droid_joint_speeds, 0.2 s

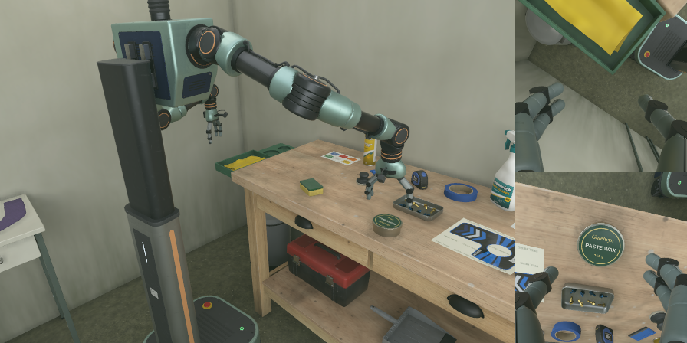R joints -21 70 71 -97 57 63, 347 -662 125, 14 2 -99, -9 100 1, 107, tips 0 -63 145, 12 62 146, -12 62 146. L joints 11 11 94 11 -105 27, 475 297 127, 0 0 -100, -90 -44 0, 92, tips 0 55 146, 12 -54 146, -12 -54 147. Torso joints 944. Base. Camera -696 -1056 710, 67 62 -41, 65 -75 -6

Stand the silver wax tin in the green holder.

[0.65, -0.62, -0.50, -0.62, 0.26, -0.34, 0.15, 0.000, 0.000, 0.000, 0.000, 0.000, 0.000, 0.000, 0.000, 0.000, 0.00, -0.01, 0.00, -0.01, 0.00, 0.00, 0.27, 0.000, 0.000, 0.000, 0.000, 0.000, 0.000, 0.000, 0.000, 0.000, 0.000, 0.000, 0.000, 0.00]
